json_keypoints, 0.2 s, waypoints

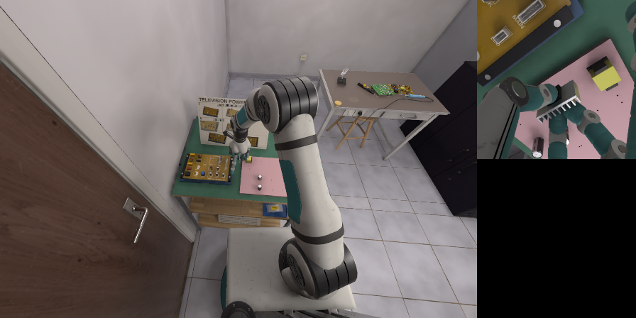R 583 170 112, 0 0 -100, -10 -100 0, 9, tips 0 -12 146, 91 -29 144, 7 11 145, -6 11 145, -100 -33 140. Base. Camera 16 187 896, 58 -1 -82, -2 -100 0
{"arm": {"points": [583.4, 169.8, 231.8, 584.7, 184.2, 111.8, 581.8, 154.9, 111.8], "thumb": [0.0, -12.3, 145.6], "index": [90.7, -29.3, 144.3], "middle": [6.7, 11.1, 145.4], "ring": [-6.4, 11.2, 145.3], "little": [-99.6, -32.7, 140.1]}, "base": [0.0, 0.0, 0.000]}

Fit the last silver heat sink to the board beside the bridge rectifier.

{"arm": {"points": [594.6, 258.9, 231.8, 596.1, 274.4, 111.9, 593.2, 244.3, 111.7], "thumb": [0.0, 16.2, 123.7], "index": [89.2, -28.8, 144.9], "middle": [-6.0, -11.2, 128.0], "ring": [5.3, -10.6, 128.3], "little": [-100.2, -32.9, 139.8]}, "base": [0.4, 0.0, 0.000]}
